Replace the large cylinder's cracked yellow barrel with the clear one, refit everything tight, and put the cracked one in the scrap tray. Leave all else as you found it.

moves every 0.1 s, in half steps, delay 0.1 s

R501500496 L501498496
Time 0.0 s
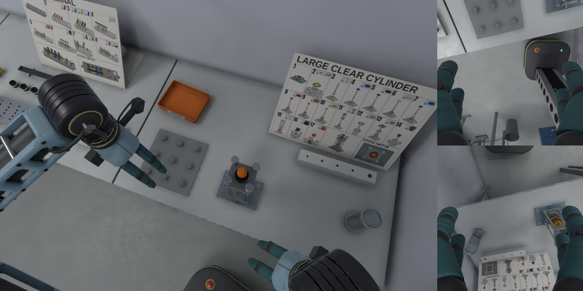C568 R530633240500600500417500556112t519434631i519566631m481566631r481434631e564578172 L452631296500600500583500444112t519566631i519434631m481434631r481566631e399595245

R501494496 L501492496
R501480496e500482502 L501480496e502482500
R500460498e500464502 L501460496e502464500
R500444498e500448502 L501444496e502446500
R501434496e498442501 L501434496e504440501
R501436496e498442501 L500434498e504440501
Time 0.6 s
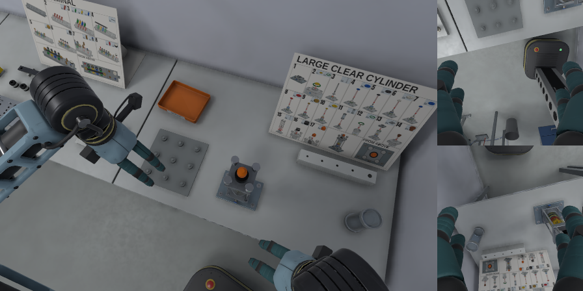C568 R530627241500600500417500556112t519434631i519566631m481566631r481434631e564571172 L452624296500600500583500444112t519566631i519434631m481434631r481566631e400588245

R501444496e500444502 L500442498e501444502
R501460496e501450502 L501458496e498452501
hold
R501490496
hold
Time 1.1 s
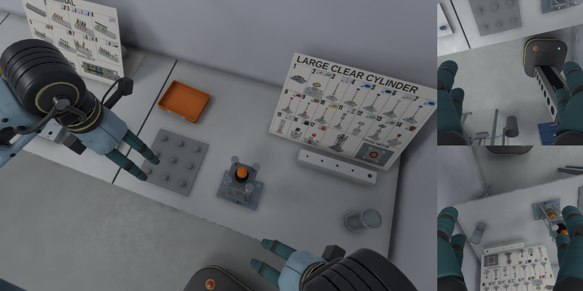C568 R530618240500600500417500556112t519434631i519566631m481566631r481434631e564563172 L452615296500600500583500444112t519566631i519434631m481434631r481566631e400580245

hold
B501502501
B505509503
B511520506
B518532510
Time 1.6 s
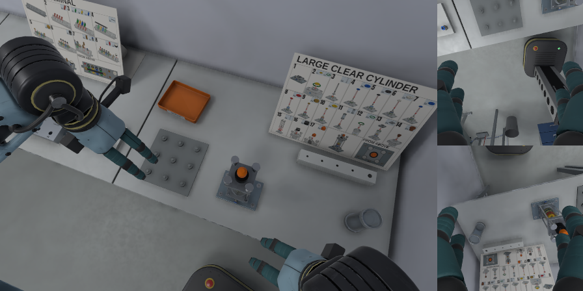C568 R529618242500600500417500555112t519434631i519566631m481566631r481434631e563563173 L451615297499600500583501445112t519566631i519434631m481434631r481566631e398580246

L491504510 B523543514
B527551517
B530556519
B531558519
B530557519
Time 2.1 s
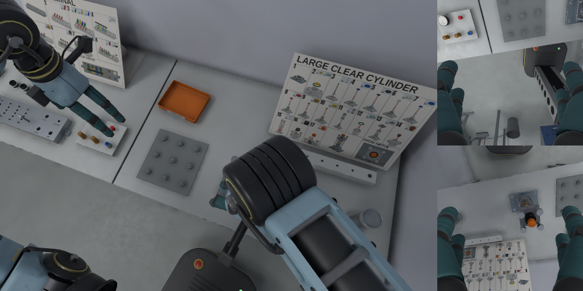C568 R508618273500600500413500550112t519434631i519566631m481566631r481434631e547563207 L427615324500600500587500450112t519566631i519434631m481434631r481566631e378580268

B528552517
B524545515
R504498493 B519536512
B513524508
B507511504
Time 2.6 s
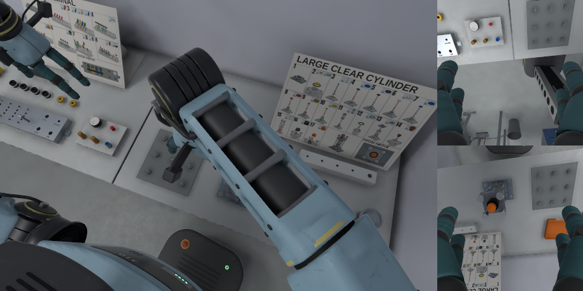C568 R492618295500600499411501546112t519434631i519566631m481566631r481434631e535563228 L408616342500600499589500454112t519566631i519434631m481434631r481566631e363580282

hold
hold
hold
hold
hold
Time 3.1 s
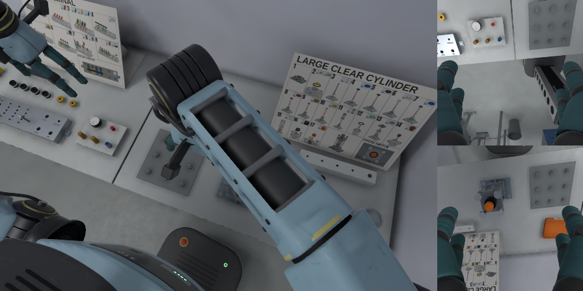C568 R492618295500600500411500545112t519434631i519566631m481566631r481434631e534563231 L408615341500600500589500455112t519566631i519434631m481434631r481566631e361580284

hold
hold
hold
hold
hold
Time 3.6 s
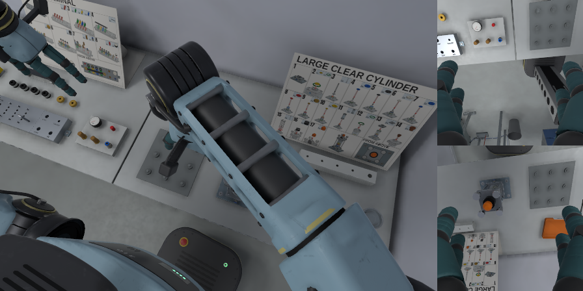C568 R491618296500600500411500545112t519434631i519566631m481566631r481434631e533563231 L408615342500600500589500455112t519566631i519434631m481434631r481566631e361580285

hold
R511504496500492500500
R525510491500484500500
R542516487500470500500
R553522486500462500500
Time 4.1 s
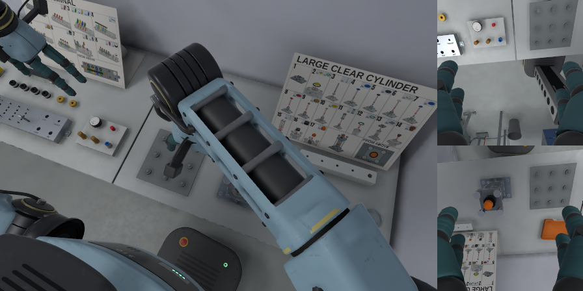C568 R493619296500600500409500541112t519434631i519566631m481566631r481434631e535563231 L407615342500600500589500455112t519566631i519434631m481434631r481566631e361580285

R561526485500454500500
R563528486500452500500
R565530484500450500500
R565530484500450500500
R565530484500450500500
